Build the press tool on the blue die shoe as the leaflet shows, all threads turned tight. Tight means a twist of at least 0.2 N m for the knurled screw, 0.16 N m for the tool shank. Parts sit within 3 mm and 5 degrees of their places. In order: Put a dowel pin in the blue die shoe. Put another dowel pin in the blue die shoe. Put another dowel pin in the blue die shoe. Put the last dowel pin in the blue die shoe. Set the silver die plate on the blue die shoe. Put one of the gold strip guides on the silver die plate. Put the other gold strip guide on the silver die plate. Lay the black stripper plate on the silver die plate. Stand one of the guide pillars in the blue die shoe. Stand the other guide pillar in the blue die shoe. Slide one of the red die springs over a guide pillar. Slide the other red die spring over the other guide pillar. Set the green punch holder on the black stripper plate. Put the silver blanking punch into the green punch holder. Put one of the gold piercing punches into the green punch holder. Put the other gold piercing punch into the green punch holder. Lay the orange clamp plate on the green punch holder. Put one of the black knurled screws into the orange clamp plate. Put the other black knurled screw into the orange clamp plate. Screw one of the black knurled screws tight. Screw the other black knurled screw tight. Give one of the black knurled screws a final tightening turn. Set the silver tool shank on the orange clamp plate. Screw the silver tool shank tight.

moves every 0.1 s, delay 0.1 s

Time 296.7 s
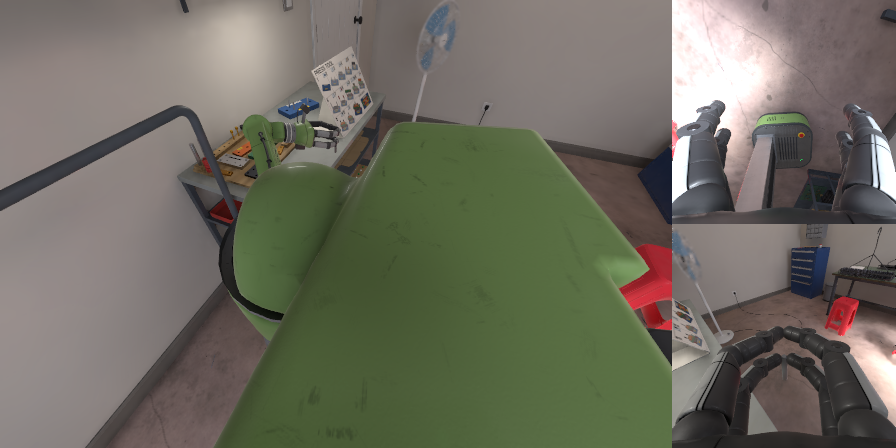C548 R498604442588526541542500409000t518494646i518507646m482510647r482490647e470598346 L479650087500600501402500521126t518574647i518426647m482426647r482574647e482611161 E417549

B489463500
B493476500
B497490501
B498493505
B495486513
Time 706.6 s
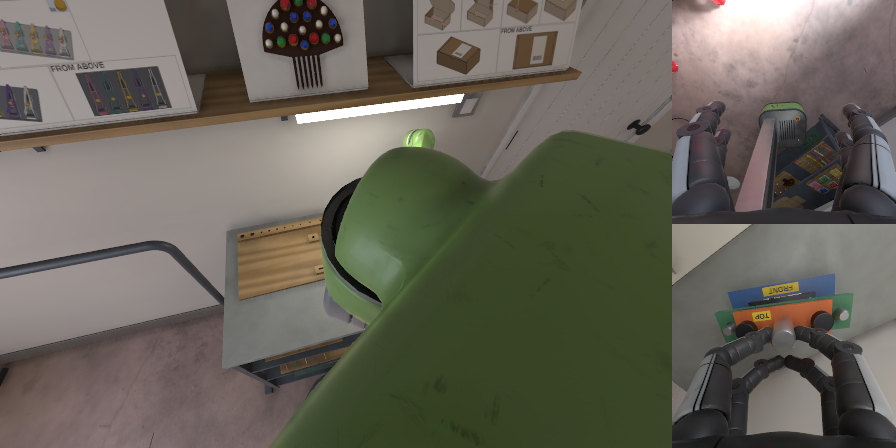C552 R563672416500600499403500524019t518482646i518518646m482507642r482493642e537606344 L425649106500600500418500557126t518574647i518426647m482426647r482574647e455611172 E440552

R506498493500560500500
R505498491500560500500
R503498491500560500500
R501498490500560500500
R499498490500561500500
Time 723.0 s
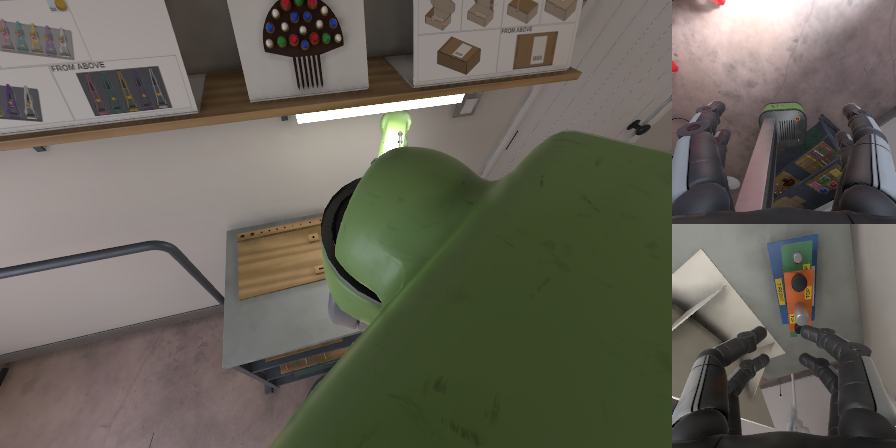C552 R558649404528596493523500597037t519474647i518526647m482526646r482474646e525612336 L425649106500600500418500557126t518574647i518426647m482426647r482574647e455611172 E440552

done
